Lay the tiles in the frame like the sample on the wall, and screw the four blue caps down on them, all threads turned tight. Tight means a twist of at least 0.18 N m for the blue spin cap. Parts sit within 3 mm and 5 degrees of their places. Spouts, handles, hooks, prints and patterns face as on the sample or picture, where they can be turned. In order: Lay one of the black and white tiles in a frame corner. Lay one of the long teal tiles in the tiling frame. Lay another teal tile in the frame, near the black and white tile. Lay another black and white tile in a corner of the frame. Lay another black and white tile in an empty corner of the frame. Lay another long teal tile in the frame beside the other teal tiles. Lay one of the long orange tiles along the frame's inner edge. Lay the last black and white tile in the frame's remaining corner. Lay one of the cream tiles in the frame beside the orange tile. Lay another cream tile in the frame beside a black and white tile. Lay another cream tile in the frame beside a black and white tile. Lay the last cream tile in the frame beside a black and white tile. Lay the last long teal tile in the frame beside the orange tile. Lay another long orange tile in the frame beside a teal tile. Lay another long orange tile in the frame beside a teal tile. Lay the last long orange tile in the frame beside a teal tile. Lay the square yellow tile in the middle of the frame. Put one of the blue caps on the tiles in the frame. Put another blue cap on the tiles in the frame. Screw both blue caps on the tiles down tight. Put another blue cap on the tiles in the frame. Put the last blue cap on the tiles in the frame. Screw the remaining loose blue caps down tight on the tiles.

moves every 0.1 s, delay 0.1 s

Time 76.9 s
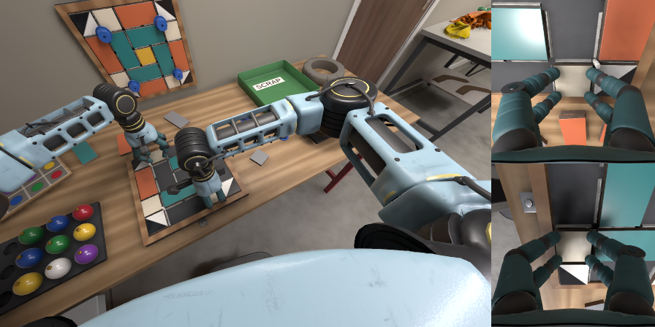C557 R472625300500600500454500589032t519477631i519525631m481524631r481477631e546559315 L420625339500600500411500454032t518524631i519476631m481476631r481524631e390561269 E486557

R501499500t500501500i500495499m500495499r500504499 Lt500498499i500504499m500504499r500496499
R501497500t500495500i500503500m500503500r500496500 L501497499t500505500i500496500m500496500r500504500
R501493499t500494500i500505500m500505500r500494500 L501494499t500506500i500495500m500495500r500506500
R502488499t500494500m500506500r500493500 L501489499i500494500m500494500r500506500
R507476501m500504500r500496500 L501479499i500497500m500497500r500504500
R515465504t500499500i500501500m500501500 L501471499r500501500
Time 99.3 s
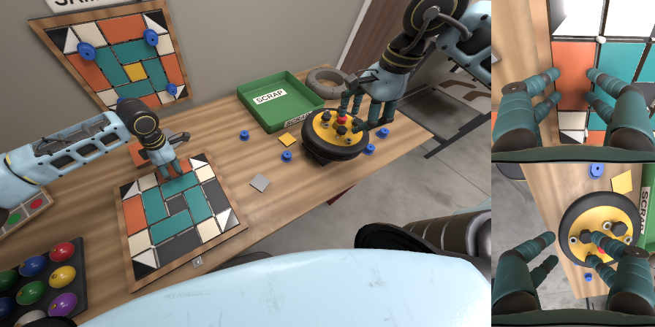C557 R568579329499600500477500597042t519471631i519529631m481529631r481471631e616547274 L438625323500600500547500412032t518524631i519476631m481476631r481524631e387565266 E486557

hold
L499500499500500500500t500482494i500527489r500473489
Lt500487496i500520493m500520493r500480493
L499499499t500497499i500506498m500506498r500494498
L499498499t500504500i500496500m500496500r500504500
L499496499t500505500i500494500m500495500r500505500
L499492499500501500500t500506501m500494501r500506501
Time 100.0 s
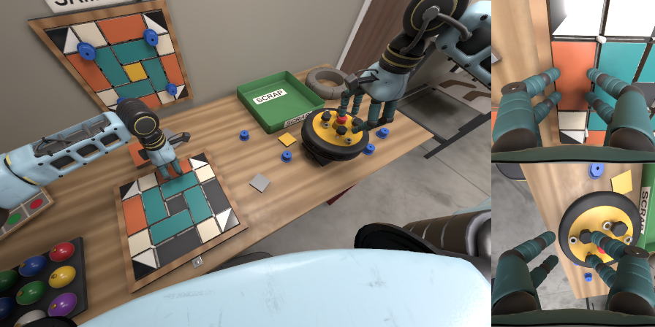C557 R568579329499600500477500597042t519471631i519529631m481529631r481471631e616547274 L438624323500600500547500412033t518525630i519476631m481476630r481525631e387565266 E486557

L499483499500504500500t500503501r500504501e499489502
L496475501500509500500i500499500m500498500e498487501
L486471506500519500500e496485499
L474472512500529500500e495487497
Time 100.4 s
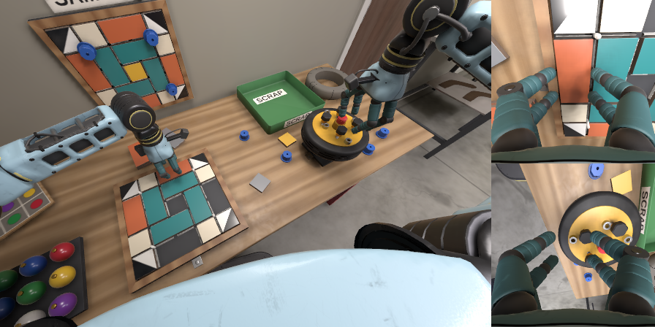C557 R568579329499600500477500597042t519471631i519529631m481529631r481471631e616547274 L437619323500600500542500409043t518530631i519471631m481471631r481529631e387562266 E486557

L463478518500539500500e496488498
L457485522500546500500e496490497
L454492523500550500500e498492499
L452497523500552500500
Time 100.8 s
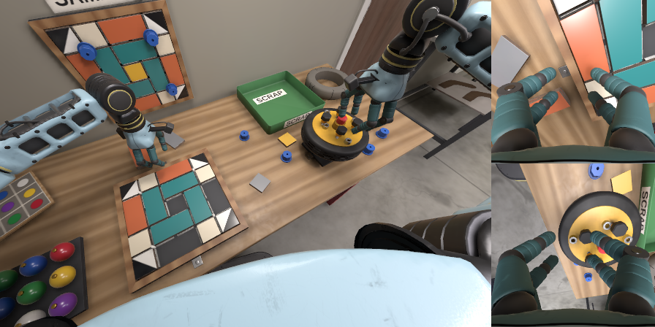C557 R568579329499600500477499597042t519471631i519529631m481529631r481471631e616547274 L427613329500600500502500400042t518529631i519471631m481471631r481530632e385558265 E486557

L452500523501553500500
L453503523501553500500
L457505521501550500500
L462506518501544501500
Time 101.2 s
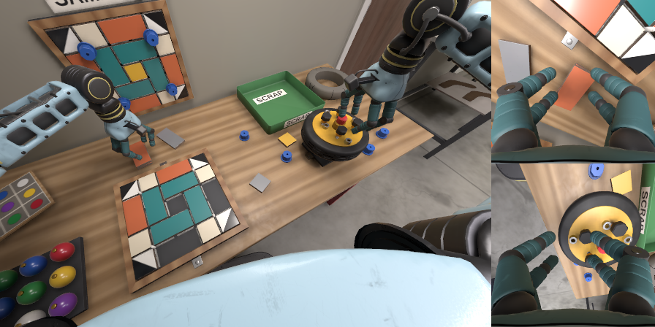C557 R568579329499600500477499597042t519471631i519529631m481529631r481471631e616547274 L412613337501600500448500415042t518529631i519471631m481471631r481530632e385557265 E486557

L472506514501535501500
L481504509501525501500
L489503505
hold
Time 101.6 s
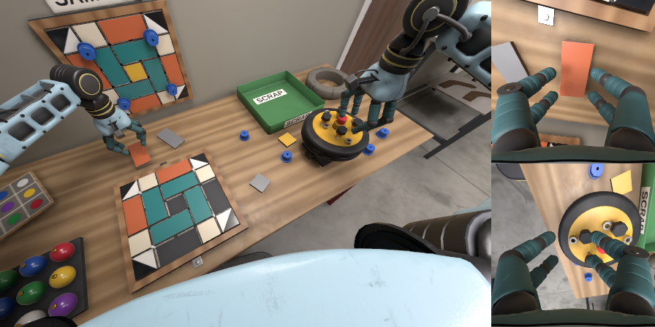C557 R568579329499600500477499597042t519471631i519529631m481529631r481471631e616547274 L403615342500600500419500441042t518529631i519471631m481471631r481530632e387558267 E486557

hold
L499500499500501500500
hold
hold
hold
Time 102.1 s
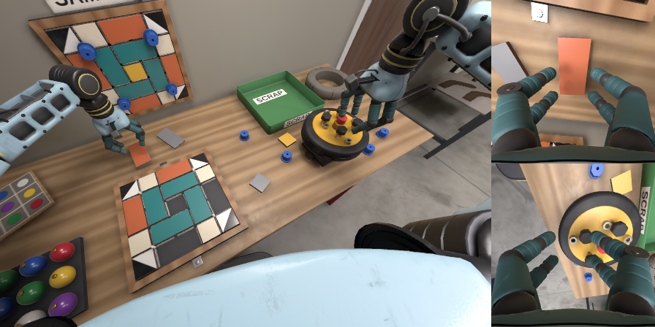C557 R568579329499600500477500597042t519471631i519529631m481529631r481471631e616547274 L402615343500600500418500442042t518529631i519471631m481471631r481530632e387558267 E486557

L501507498500501500500
L501514498500502500500
L501522498
L500525498500502500500
L500523498e503506502
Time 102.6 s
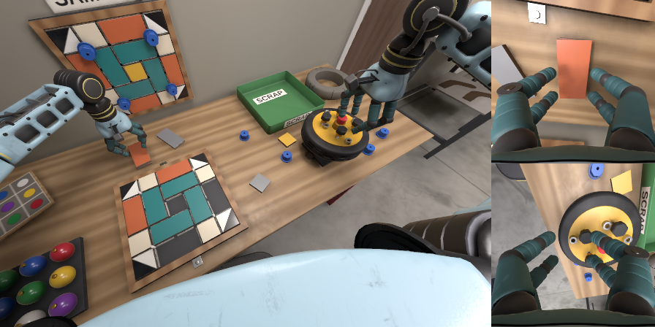C557 R568579329499600500477499597042t519471631i519529631m481529631r481471631e616547274 L403619342500600500417500444042t518529631i519471631m481471631r481530632e387559267 E486557

L500518498t500494499i500505500m500505500r500494499
L500511499
L500506499501500500500t500495500r500494500
Lt500499500i500501500m500501500r500499500
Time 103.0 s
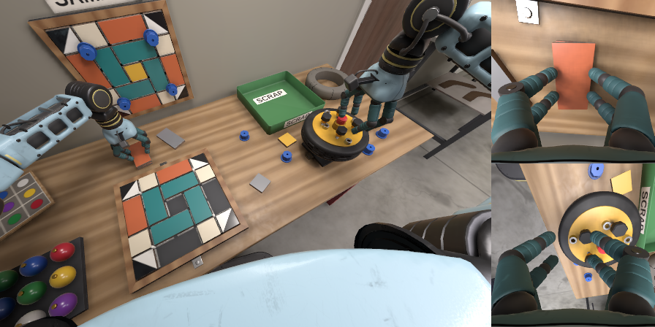C557 R568579329499600500477499597042t519471631i519529631m481529631r481471631e616547274 L403625342500600500417500445036t518526631i519474631m481473631r481526631e388561267 E486557

Lt500493498i500511497m500511497r500489497
Lt500484494i500524491m500524491r500476491
Lt500478491i500533485m500532485r500467485
Lt500479492i500532486m500531486r500469486
